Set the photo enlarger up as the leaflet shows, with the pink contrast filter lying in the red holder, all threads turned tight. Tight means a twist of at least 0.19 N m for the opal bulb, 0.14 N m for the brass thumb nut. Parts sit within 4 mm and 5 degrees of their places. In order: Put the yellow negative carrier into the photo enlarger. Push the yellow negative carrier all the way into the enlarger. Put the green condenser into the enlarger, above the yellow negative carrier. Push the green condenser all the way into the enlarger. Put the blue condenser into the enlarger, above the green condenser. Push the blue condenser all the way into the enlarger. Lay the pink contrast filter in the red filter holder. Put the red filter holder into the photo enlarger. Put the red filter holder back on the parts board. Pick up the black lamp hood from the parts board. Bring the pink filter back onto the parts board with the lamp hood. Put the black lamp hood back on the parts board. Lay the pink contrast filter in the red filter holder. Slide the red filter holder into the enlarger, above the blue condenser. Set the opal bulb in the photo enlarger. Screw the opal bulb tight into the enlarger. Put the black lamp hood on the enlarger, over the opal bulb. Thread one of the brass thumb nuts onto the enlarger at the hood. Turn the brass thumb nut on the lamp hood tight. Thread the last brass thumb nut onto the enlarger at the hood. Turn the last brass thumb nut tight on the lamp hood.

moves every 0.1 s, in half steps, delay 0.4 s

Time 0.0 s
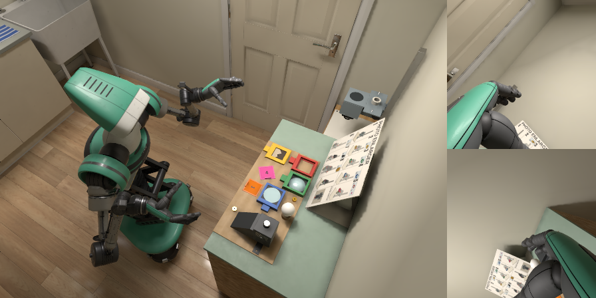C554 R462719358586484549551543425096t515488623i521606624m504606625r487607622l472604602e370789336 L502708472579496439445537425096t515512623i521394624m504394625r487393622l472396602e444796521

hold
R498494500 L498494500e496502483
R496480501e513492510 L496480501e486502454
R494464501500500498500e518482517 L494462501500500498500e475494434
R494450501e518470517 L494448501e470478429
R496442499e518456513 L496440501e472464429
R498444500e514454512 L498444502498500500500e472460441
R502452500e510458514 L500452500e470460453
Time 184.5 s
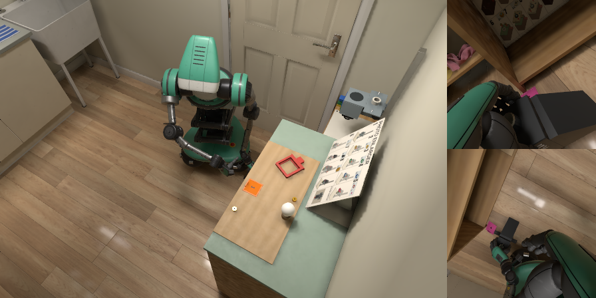C554 R503878493561544566474590465096t515488623i521606624m504606625r487607622l472604602e412831524 L538984535498600493414502551071t514496624i520410626m504410626r488410622l473410608e533862590

L500496500497500495500
L502496500497500495500
L502494500
L502494500496500497500
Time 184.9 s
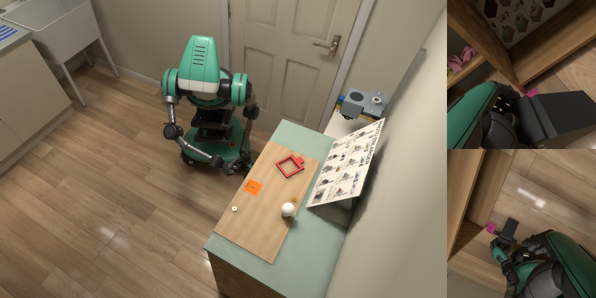C554 R503878493561544566474590465096t515488623i521606624m504606625r487607622l472604602e412831524 L538983535500600492414504551071t514496624i520410626m504410626r488410622l473410608e532862590

L502496498497500495500t502457492
hold
L505498497
L507498497
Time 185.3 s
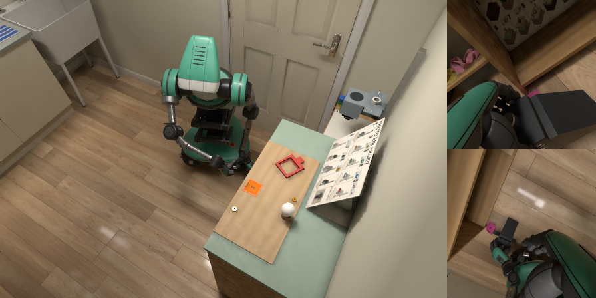C554 R503878493561544566474590465096t515488623i521606624m504606625r487607622l472604602e412831524 L538982535502599490414507551071t514496624i520410626m504410626r488410622l473410608e532862591

L508498497
L508498497
L509498495
hold
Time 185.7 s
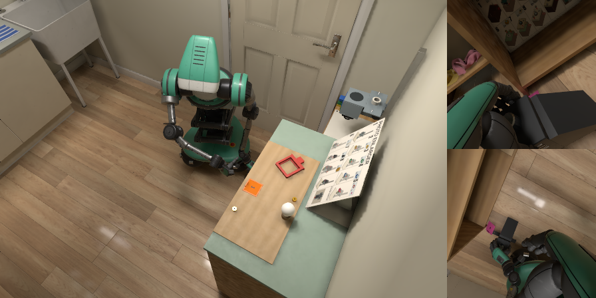C554 R503878493561544566474590465096t515488623i521606624m504606625r487607622l472604602e412831524 L538982535503599490414508551071t514496624i520410626m504410626r488410622l473410608e531862591

hold
hold
L506498499t503456492i500520499m500509499
L506498499496500497500
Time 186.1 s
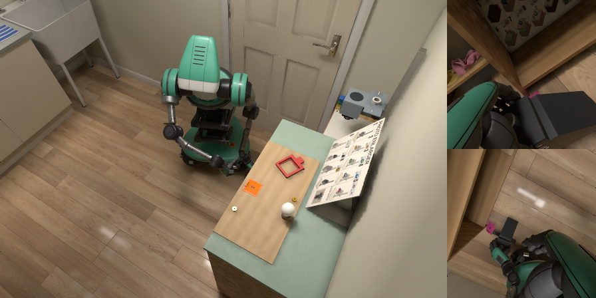C554 R503878493561544566474590465096t515488623i521606624m504606625r487607622l472604602e412831524 L538982535503599490414508551071t514497624i520411626m504411626r488410622l473410609e532862591

L506498499497500495500
L504498499497500493500
L504498499495500493500
L504498499495500493500
L504498499497500493500
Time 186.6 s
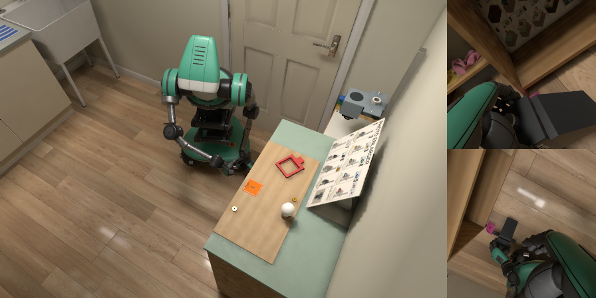C554 R503878493561544566474590465096t515488623i521606624m504606625r487607622l472604602e412831524 L538981535504599489414509551071t515497624i520411626m504411626r488411622l473410609e532862591

L504500499497500493500
L502500500497500495500
L502502500497500495500
L504502499
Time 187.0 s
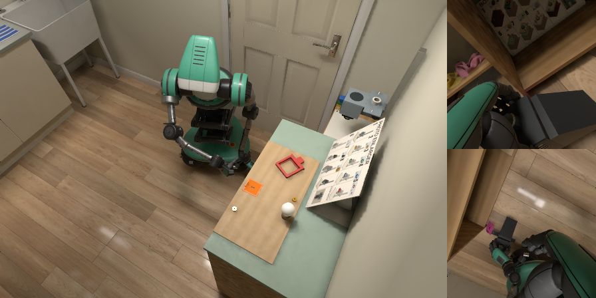C554 R503878493561544566474590465096t515488623i521606624m504606625r487607622l472604602e412831524 L539981535508599487415513551071t515496624i520411626m504410626r488410622l473410609e531863591

hold
L504500499498500500500
hold
hold
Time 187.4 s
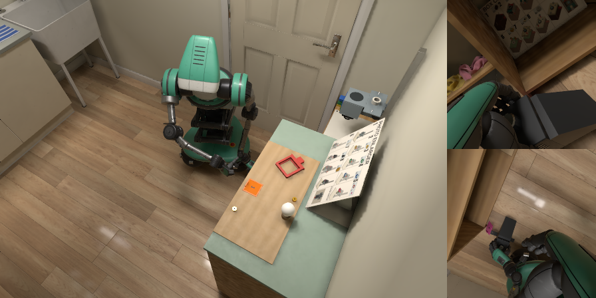C554 R503878493561544566474590465096t515488623i521606624m504606625r487607622l472604602e412831524 L539981535511598485415517550071t515496624i520411626m504410625r488410622l473410609e530863590

hold
L500502500502502500500
L500502502504504501500
L500502502506506499500
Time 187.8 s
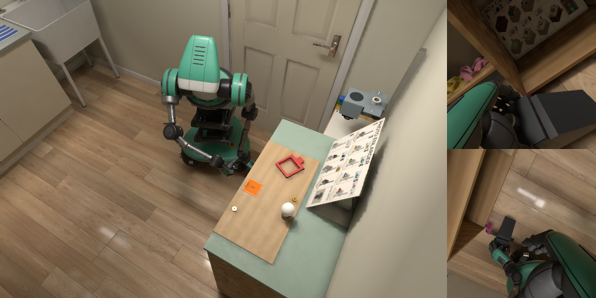C554 R503878493561544566474590465096t515488623i521606624m504606625r487607622l472604602e412831524 L539980535512598485415518550071t515496624i520411626m504410625r488410622l473410609e530863590

L500504500507506497500
L497504495507504497500
L495504493508500497500
L497504490508496497500
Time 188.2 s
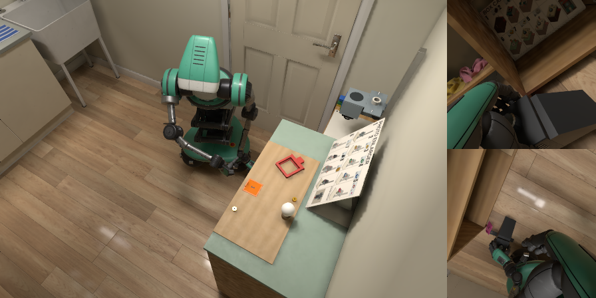C554 R503878493561544566474590465096t515488623i521606624m504606625r487607622l472604602e412831524 L539980535512598487417518553071t515496624i520411626m504410625r488410622l473410609e530863590

L498504486507492497500
L500504486505492497500
L502506488504492499500
L503506490502492500500
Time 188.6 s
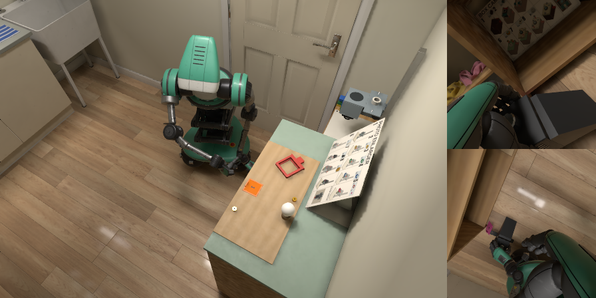C554 R503878493561544566474590465096t515488623i521606624m504606625r487607622l472604602e412831524 L538981534515598492418517554071t515496624i520411626m504410625r488410622l473410609e528864588

L505506493502492502500
L507508497
hold
L506508501500498502500
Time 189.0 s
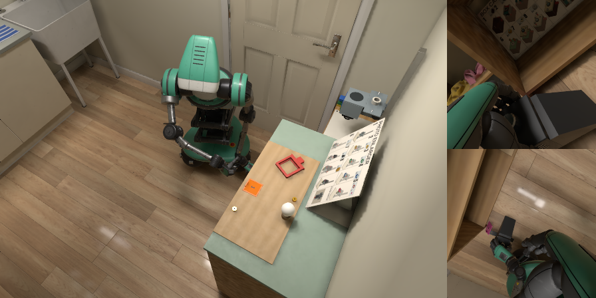C554 R503878493561544566474590465096t515488623i521606624m504606625r487607622l472604602e412831524 L537981531518598495415518550071t515496624i520411626m504410625r488410622l473410609e525865585

hold
hold
L504506503
hold
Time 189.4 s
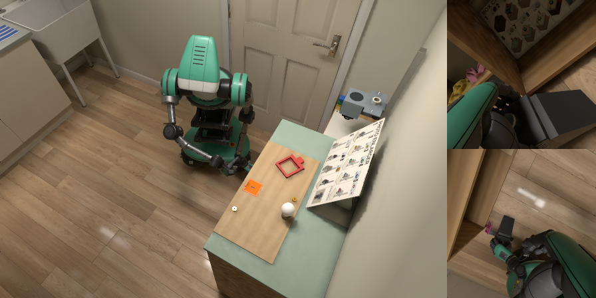C554 R503878493561544566474590465096t515488623i521606624m504606625r487607622l472604602e412831524 L538981531519598495414519548071t515496624i521411626m504410625r488410622l473411609e525865584

L502504502501498504500
L502504500499494504500
L504500499495488507500
L505496497490484513500
L507494497490482515500
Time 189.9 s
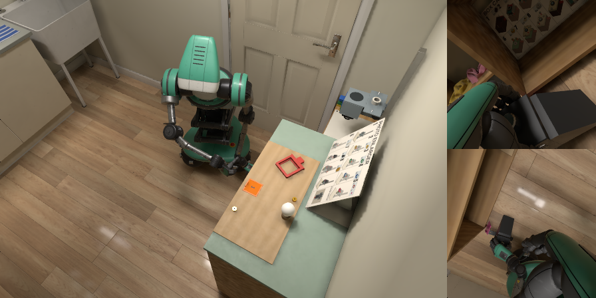C554 R503878493561544566474590465096t515488623i521606624m504606625r487607622l472604602e412831524 L538981531519598494414520548071t515496624i521411626m504410625r488410622l473410609e524865583

L508494497488484514500t503456491i500521498m501510499
L508492499488488516500
L509490507488494516500
L510490512488500514500
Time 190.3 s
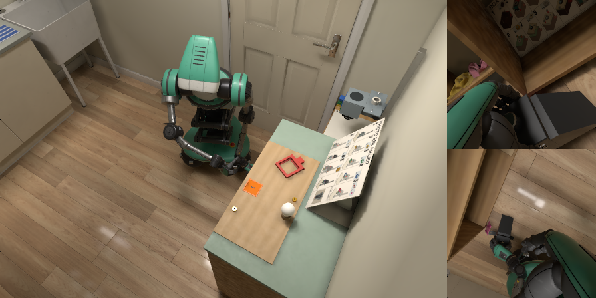C554 R503878493561544566474590465096t515488623i521606624m504606625r487607622l472604602e412831524 L539981530515598490409517538071t515496624i520410626m504410625r488410622l473410608e525865585

L514492516488504512500
L514494516488506510500
L514492514491508509500
L512492514493512509500
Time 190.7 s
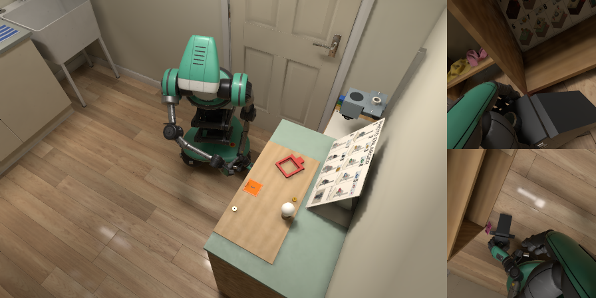C554 R503878493561544566474590465096t515488623i521606624m504606625r487607622l472604602e412831524 L540979530505598483406510532071t516495624i521410625m504410625r488410622l473410608e529863590

L512494514495514507500
L510496516495516505500t500457491m500511499
L510498514498516502500
L508498511498516500500
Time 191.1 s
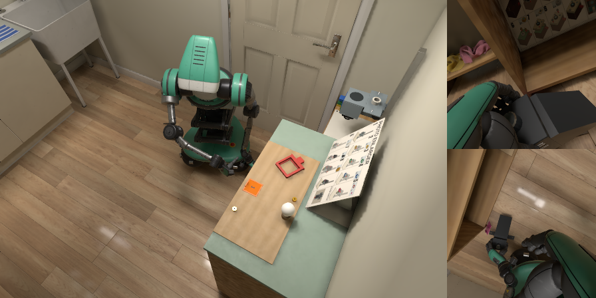C554 R503878493561544566474590465096t515488623i521606624m504606625r487607622l472604602e412831524 L543978533497597477407506537071t516495624i521410625m504409625r487410622l473410608e534861594

L507498509500514500500
L505498509502512500500
L505496505502510500500
L504498503500508500500
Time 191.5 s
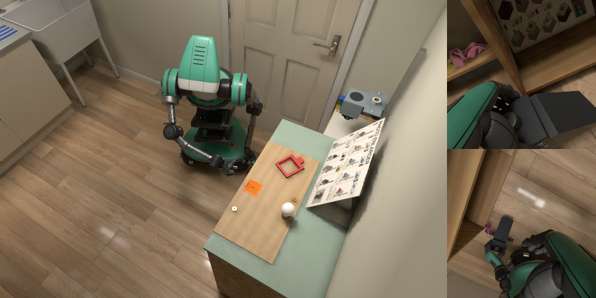C554 R503878493561544566474590465096t515488623i521606624m504606625r487607622l472604602e412831524 L544978536492597476412505547071t515495624i520410625m504409625r487410622l473410608e539858596

hold
hold
L500496500
hold
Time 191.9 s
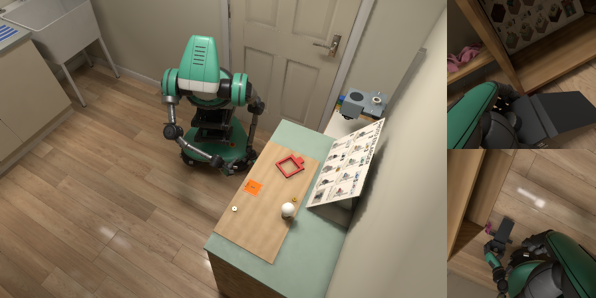C554 R503878493561544566474590465096t515488623i521606624m504606625r487607622l472604602e412831524 L545978537491597478416504553071t515495624i520410625m504409625r487410622l473410608e541858597

hold
L500500498
L502502498
L503504494502498502500
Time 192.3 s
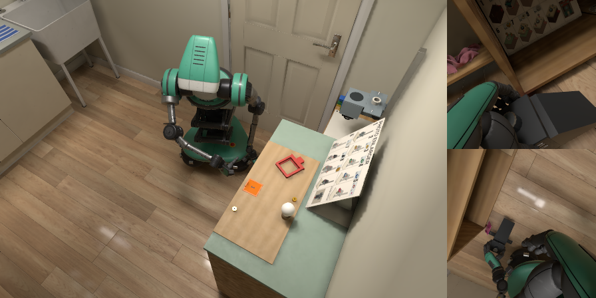C554 R503878493561544566474590465096t515488623i521606624m504606625r487607622l472604602e412831524 L545978537490597478416504554071t515495624i520410625m504409625r487410622l473410608e542857597

L503506492
L503508490504500503500
L505510493504500503500
L505510491505500505500
L504512488505498505500
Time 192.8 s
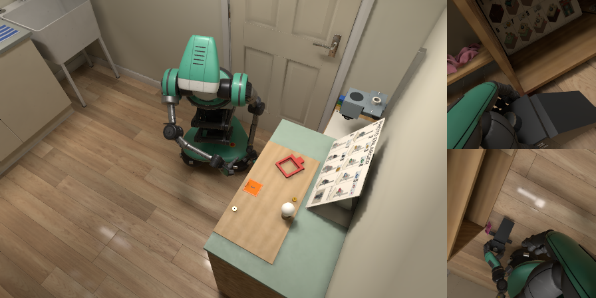C554 R503878493561544566474590465096t515488623i521606624m504606625r487607622l472604602e412831524 L546979536490597479416503554071t515495624i520410625m504409625r487410622l473410608e541858595

L501512490505498505500t500457492m501511499
L499512492505498505500
L499514492505500505500
L499514492505500505500
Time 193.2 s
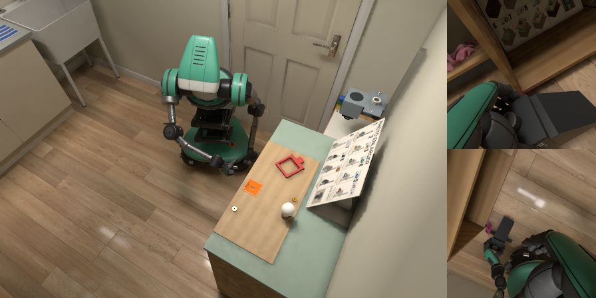C554 R503878493561544566474590465096t515488623i521606624m504606625r487607622l472604602e412831524 L546981535488598482416500554071t515495624i520410625m504409625r487410622l473410608e541859593

L499514494506500503500
L499514496504498503500
L501512494504500503500
L503508496502500502500
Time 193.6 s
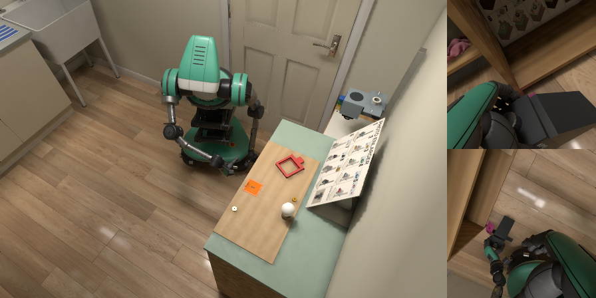C554 R503878493561544566474590465096t515488623i521606624m504606625r487607622l472604602e412831524 L546985533485598487415494553071t515495624i520410625m504409625r487410622l473410608e540861588

L507504495
L507502495
L509500493500500500500
L509498493
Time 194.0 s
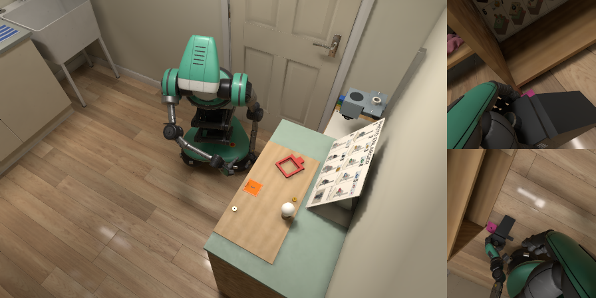C554 R503878493561544566474590465096t515488623i521606624m504606625r487607622l472604602e412831524 L546988532483598490415491552071t515495624i520410625m504409625r487410622l473410608e538862585

L508498497
L506498499
hold
hold
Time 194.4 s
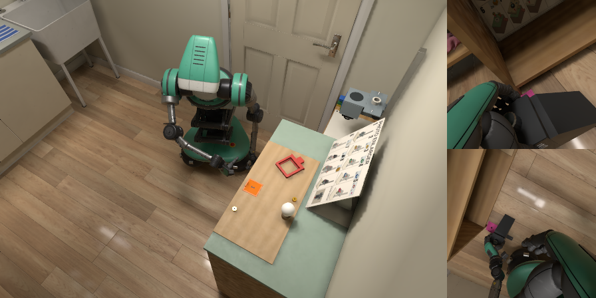C554 R503878493561544566474590465096t515488623i521606624m504606625r487607622l472604602e412831524 L548989531483598490415490552071t515495624i520410625m504409625r487410622l473410608e538863583

hold
hold
L500498498
hold
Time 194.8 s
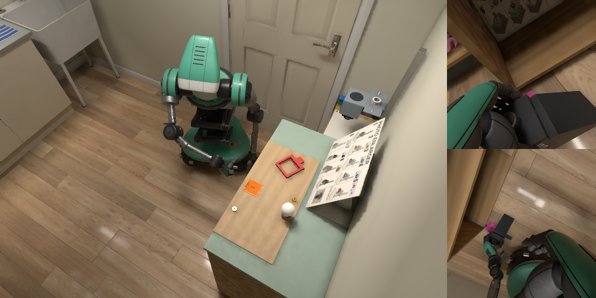C554 R503878493561544566474590465096t515488623i521606624m504606625r487607622l472604602e412831524 L549989530483598490415490552071t515495624i521410625m504409625r487410622l473410608e539863583

L502496498
L502496498500500500500
L500494498
L496494499500498498500
L493492503
L491488505499500496500
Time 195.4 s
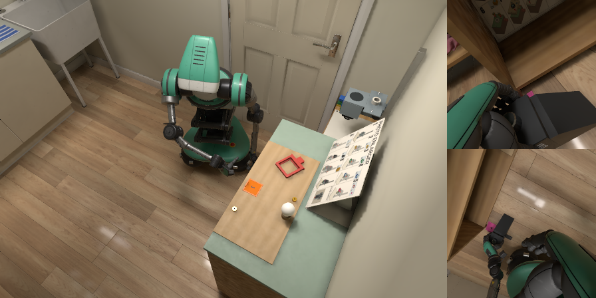C554 R503878493561544566474590465096t515488623i521606624m504606625r487607622l472604602e412831524 L549989530483598491415490552071t515495624i520410625m504409625r487410622l473410608e539863582

L489484505497500495500
L487480504495500495500
L487478506495500495500
L487476506495500493500
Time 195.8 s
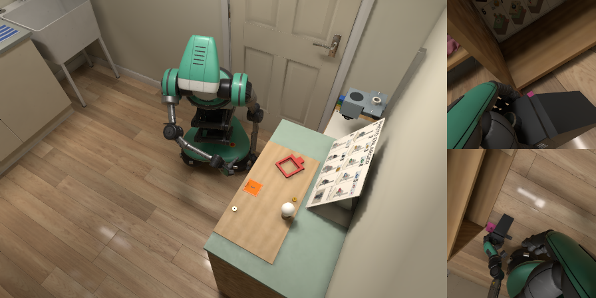C554 R503878493561544566474590465096t515488623i521606624m504606625r487607622l472604602e412831524 L548987530485598491415492552071t515495624i521410625m504409625r487410622l473410608e539862584

L487476506497500493500
L487472504497500493500
L489466505495500493500
L489460505495500495500
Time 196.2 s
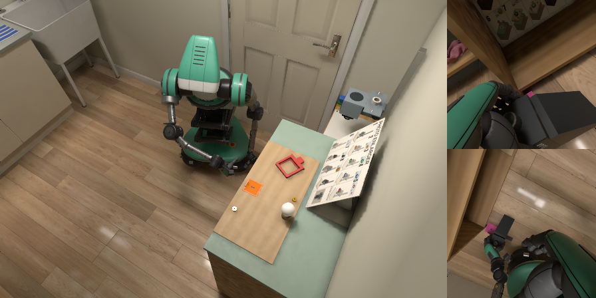C554 R503878493561544566474590465096t515488623i521606624m504606625r487607622l472604602e412831524 L546983531489599488415497552071t515495624i521410625m504409625r487410622l473410608e539861589

L489458505497500495500
L490456503497500495500
L490456503495500495500
L490454503495502495500
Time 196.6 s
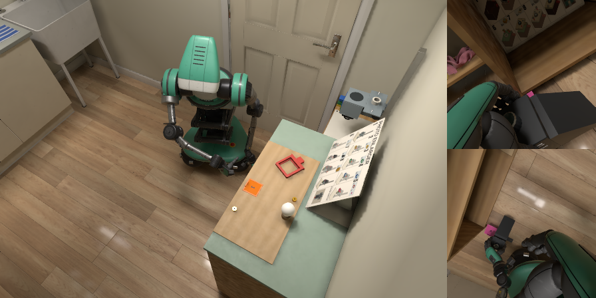C554 R503878493561544566474590465096t515488623i521606624m504606625r487607622l472604602e412831524 L543977532494599486414502552071t515495624i521410625m504409625r487410622l473410608e539859595

L488456502495502493500
L490460503e509486520
L492468503496500497500e508490513
L496476501496500497500e507492511
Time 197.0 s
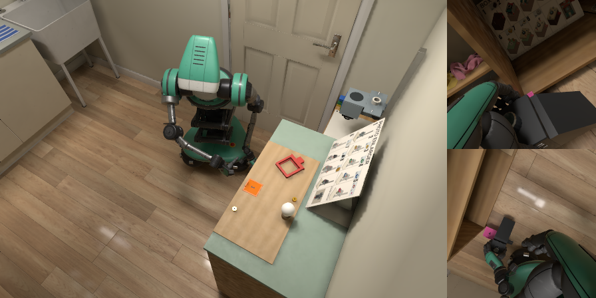C554 R503878493561544566474590465096t515488623i521606624m504606625r487607622l472604602e412831524 L541968533497599484415506552071t515495624i521410625m504409625r487410622l473410608e541855602

L496484501
hold
hold
hold
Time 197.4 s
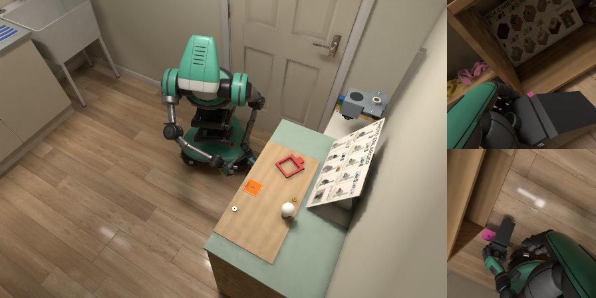C554 R503878493561544566474590465096t515488623i521606624m504606625r487607622l472604602e412831524 L540962533500598482415510552071t515495624i521410625m504409625r487410622l473410608e542853605

R497488493499504496500e489492494 L496496499
R494476485499508492500e473486490 L492492499
R484456469496516485500e459488492 L484488500
R475442460495522481500e448496499 L480486501
R465428449493526477500 L472480498
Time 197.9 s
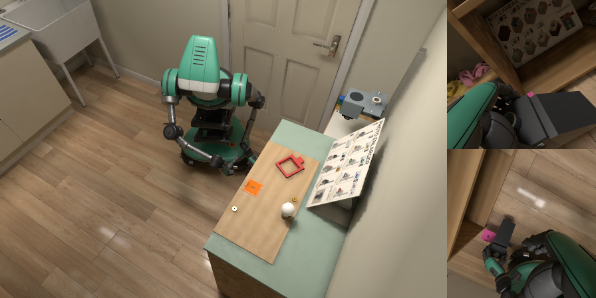C554 R503878493561544566474590465096t515488623i521606624m504606625r487607622l472604602e411831524 L540961533501598482415510552071t515495624i521410625m504409625r487410622l473410608e542853606

R457426445493528477500 L466478495500502500500
R447426444493528479500 L463474491
R439428445491530480500 L460468486498502500500
R433432448489530480500 L458462482498504500500
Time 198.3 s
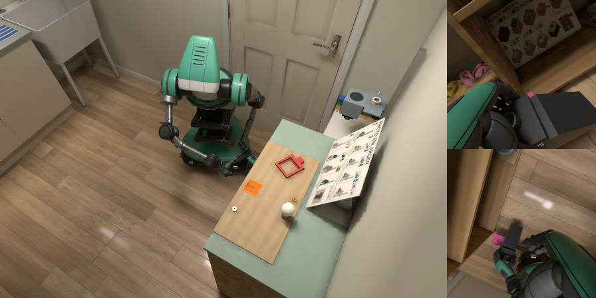C554 R500868486573538556479591465096t515488623i521606624m504606625r487607622l472604602e401829523 L536959533501598482415510552071t515495624i521410625m504409625r487410622l473410608e541852607

R428434449488528482500 L457460476
R424436453490528484500 L458460472
R419438456488528486500 L460462472498502502500e493506495
R415440462488528488500 L465466477e508506487
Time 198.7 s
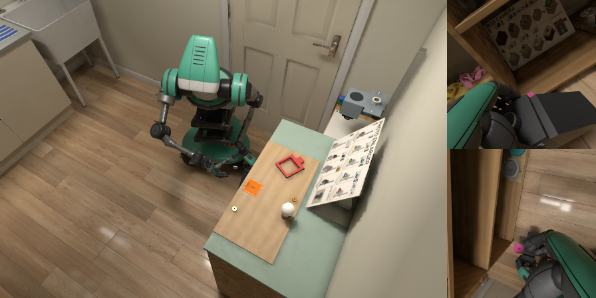C554 R489853474588529537485592463096t515488623i521606624m504606625r487607622l472604602e388829526 L528953531501598482416511553071t515495624i521410625m504409625r487410622l473410608e538852609

R414440465487528490500 L472472482500504500500e517506482
R415444472487526490500 L480478485e512506486
R423452477489524492500 L487486490
R440462483491518495500 L495492495
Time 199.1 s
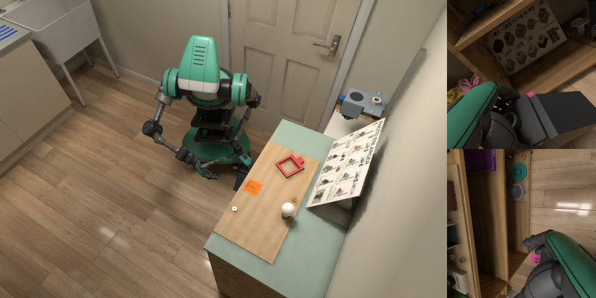C554 R474840464596522516487590458096t515488623i521606624m504606625r487607622l472604602e376829531 L520946525500598481417510555071t515495624i521410625m504409625r487410622l473410608e537853608

R459472488494512497500
R480488495498506498500
R494496499
hold
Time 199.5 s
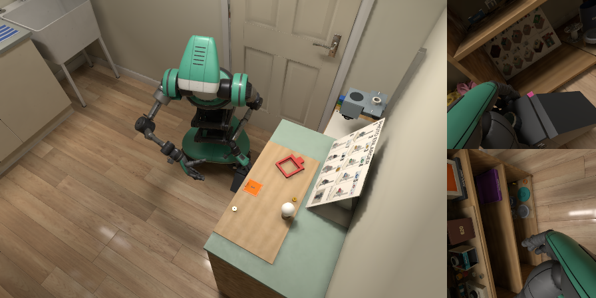C554 R457829457599516497484587453096t515488623i521606624m504606625r487607622l472604602e366827537 L516942523500598482418510556071t515496624i521410625m504409625r487410622l473410608e538854606

hold
R500496502 L498494500
R500488502498500500500e510498503 L498488498e500490500
R500476502e515488508 L498478498498500502500e500482500
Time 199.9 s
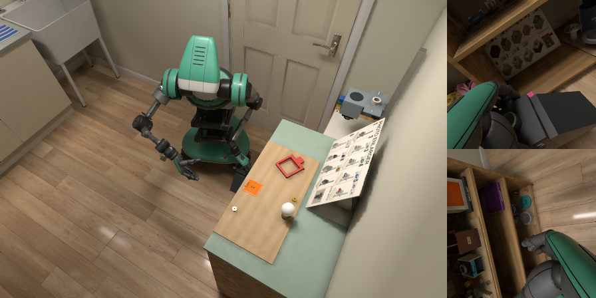C554 R453827456599515493483587453096t515488623i521606624m504606625r487607622l472604602e364827538 L516942523500598482418510556071t515495624i521410625m504409625r487410622l473410608e538854606

R502464502e517474510 L500468498e500472500
R502460502e517462510 L500462500498500500500e502464500
R500456500498500502500e518454513 L500454498498500500500e509458495
R500448502e520448515 L500446498e508454497
R500442502e520444513 L500440500e506450503
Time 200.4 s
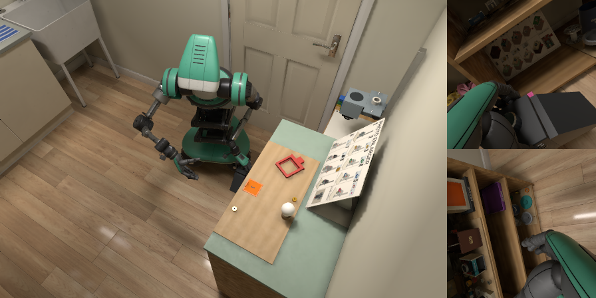C554 R453823456599515493484586452096t515488623i521606624m504606625r487607622l472604602e367825539 L516939522500598481418510556071t515495624i521410625m504409625r487410622l473410608e538851606

R500448502e518444513 L500446500e499452504
R500452500e516444512 L500452500e497454504
R500458500e516448514 L500456500e497454504
R500454500e516446512 L500452500498500500500e497454504
